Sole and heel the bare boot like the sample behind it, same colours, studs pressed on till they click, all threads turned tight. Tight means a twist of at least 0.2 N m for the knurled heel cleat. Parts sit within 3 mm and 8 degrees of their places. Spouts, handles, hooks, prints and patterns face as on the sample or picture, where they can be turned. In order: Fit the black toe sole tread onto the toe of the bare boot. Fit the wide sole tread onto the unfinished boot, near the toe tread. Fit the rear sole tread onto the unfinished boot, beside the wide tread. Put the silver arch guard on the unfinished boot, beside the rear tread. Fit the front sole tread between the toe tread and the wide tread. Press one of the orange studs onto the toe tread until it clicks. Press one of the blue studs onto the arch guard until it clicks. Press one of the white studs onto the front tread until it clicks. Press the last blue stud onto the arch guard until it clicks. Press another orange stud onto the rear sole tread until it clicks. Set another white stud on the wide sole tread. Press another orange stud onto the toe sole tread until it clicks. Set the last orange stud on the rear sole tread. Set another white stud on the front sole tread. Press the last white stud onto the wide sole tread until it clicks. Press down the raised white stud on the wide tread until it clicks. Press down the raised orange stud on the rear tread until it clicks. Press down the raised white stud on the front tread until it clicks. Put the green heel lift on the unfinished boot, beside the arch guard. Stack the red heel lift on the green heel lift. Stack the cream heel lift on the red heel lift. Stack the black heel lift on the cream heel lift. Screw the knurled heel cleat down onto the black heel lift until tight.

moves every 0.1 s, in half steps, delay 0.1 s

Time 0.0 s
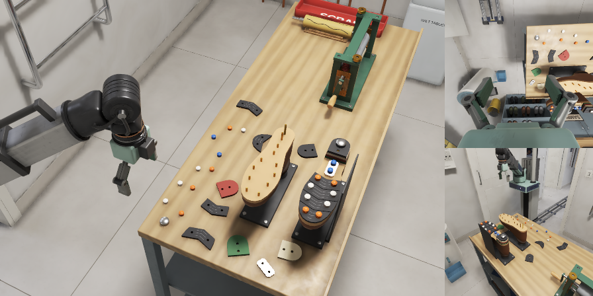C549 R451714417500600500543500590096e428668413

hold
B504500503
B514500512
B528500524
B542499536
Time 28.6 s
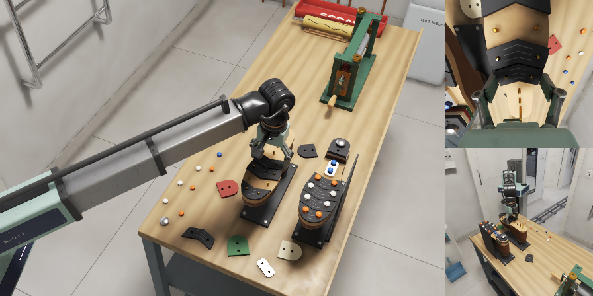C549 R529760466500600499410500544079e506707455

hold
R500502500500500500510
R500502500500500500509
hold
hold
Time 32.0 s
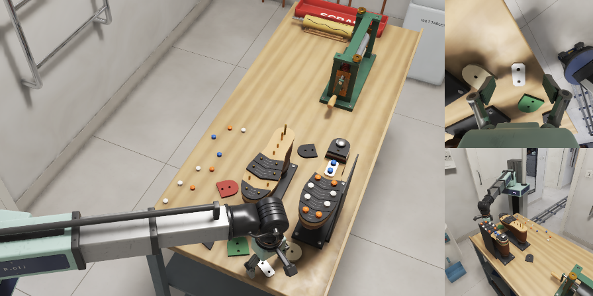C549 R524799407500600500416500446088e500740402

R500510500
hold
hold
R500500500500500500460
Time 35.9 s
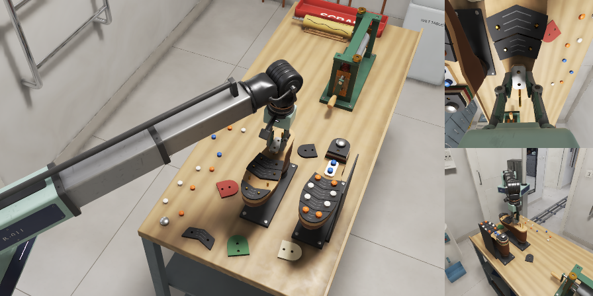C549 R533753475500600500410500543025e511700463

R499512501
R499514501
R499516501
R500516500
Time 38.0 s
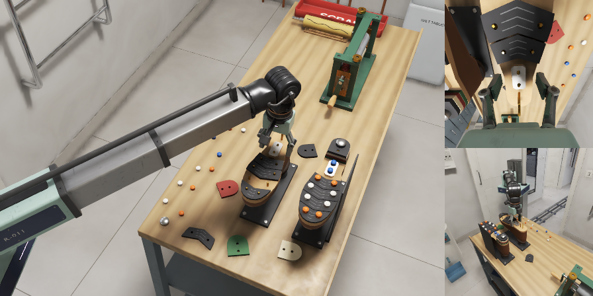C549 R533758475500600500409500542067e511705463

hold
hold
R500490500
R499480499
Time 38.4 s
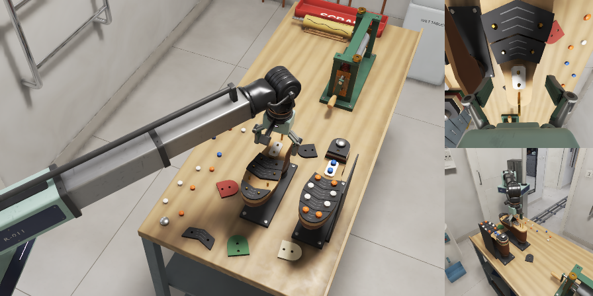C549 R533758475500600500409500542096e511705463

R480474494
R455476484500502500500
R415482473
R381488461500504500500
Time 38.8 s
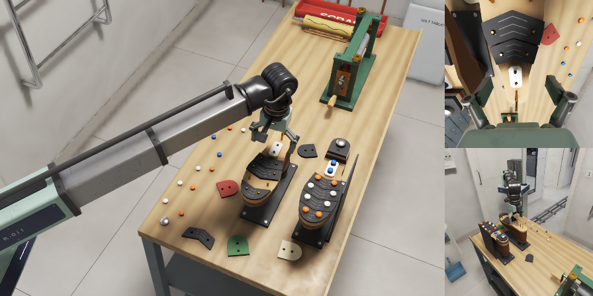C549 R527754473500600500409500542096e505701461

R357498450500506500500
R348508440500506500500
R352528430500506500500
R361548422500506500500
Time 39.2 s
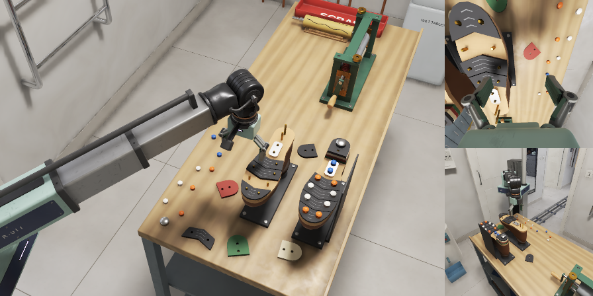C549 R507754466501600500410501545096e488701455

R383572413
R406592405501504501500
R430610401500504503500
R448624401
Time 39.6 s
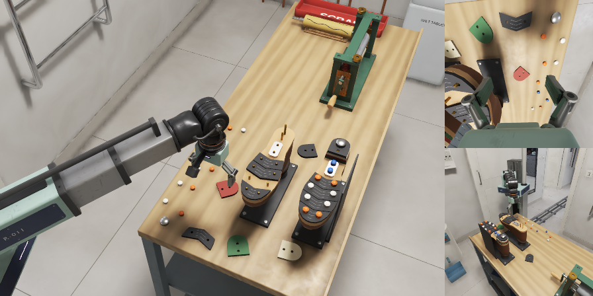C549 R487768450500600500412500547096e465714438

R462632407
R472634417500502500500
R481620436
R487598460
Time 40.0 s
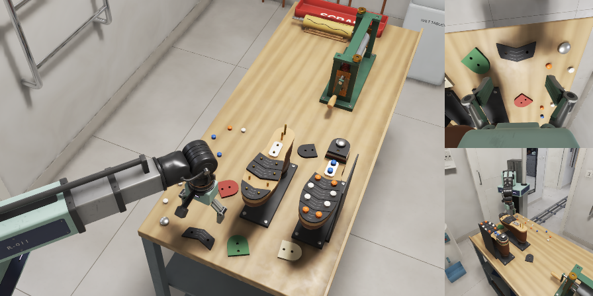C549 R482789436500600500412500548096e459732426

R495562480
R497532491
hold
hold
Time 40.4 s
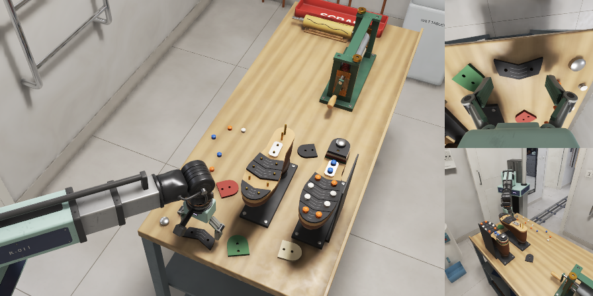C549 R481797433500600500413500548096e458738424

hold
R501518501
R501534501499498499500
R501540501
R500534503
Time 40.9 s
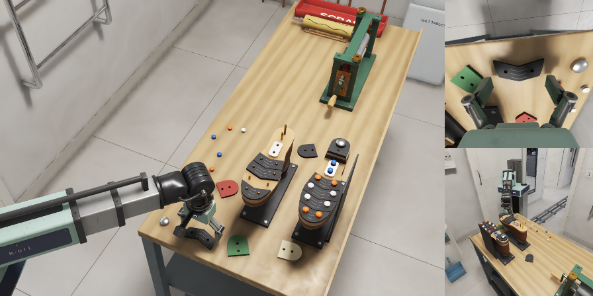C549 R481799433500600500412500548096e458741424

R501520501500500500500
hold
R500504500
hold
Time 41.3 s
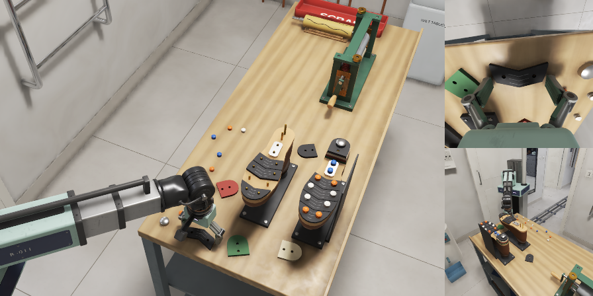C549 R481804434500600500412500548096e458744424

hold
R500500500500500500460
R500500500500500500460
R500500500500500500460
R500500500500500500460
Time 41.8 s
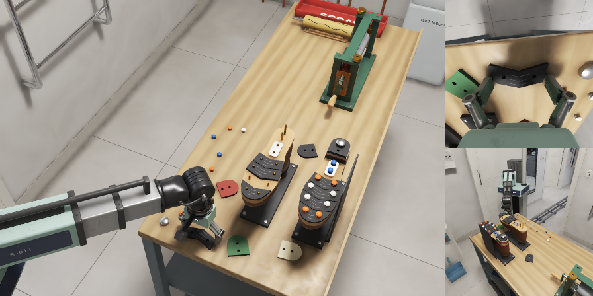C549 R481804434500600500412500548089e458744424

R500500500500500500490
R500500500500500500490
R500488500500502500490
R501466501500508500500
R504440504500522500500
